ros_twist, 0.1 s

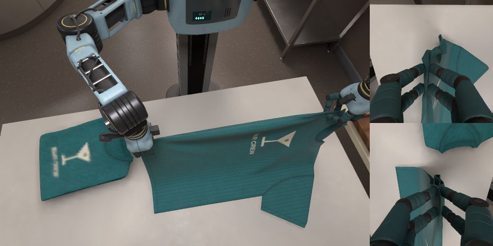R 560 -298 261, 0 0 -100, -100 0 0, 1, tips 18 3 129, 19 20 129, -19 21 130, -19 6 127. L 560 297 261, 0 0 -100, 100 0 0, 1, tips 19 3 130, 19 -15 131, -19 -17 129, -19 1 128. Base. Camera 769 -214 852, -41 7 -91, 17 98 -1

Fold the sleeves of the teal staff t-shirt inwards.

right_twist: {linear: {x: 0.000, y: 0.000, z: 0.000}, angular: {x: 0.00, y: 0.00, z: 0.00}}
right_gripper: {position: 0.000}
right_thumb: {thumb_x: 0.000, thumb_y: 0.000, thumb_z: 0.000}
right_index: {index_x: 0.000, index_y: 0.000, index_z: 0.000}
right_middle: {middle_x: 0.000, middle_y: 0.000, middle_z: 0.000}
right_ring: {ring_x: 0.000, ring_y: 0.000, ring_z: 0.000}
left_twist: {linear: {x: 0.000, y: 0.000, z: 0.000}, angular: {x: 0.00, y: 0.00, z: 0.00}}
left_gripper: {position: 0.000}
left_thumb: {thumb_x: 0.000, thumb_y: 0.000, thumb_z: 0.000}
left_index: {index_x: 0.000, index_y: 0.000, index_z: 0.000}
left_middle: {middle_x: 0.000, middle_y: 0.000, middle_z: 0.000}
left_ring: {ring_x: 0.000, ring_y: 0.000, ring_z: 0.000}
cmd_vel: {linear: {x: 0.000, y: 0.000}, angular: {z: 0.00}}
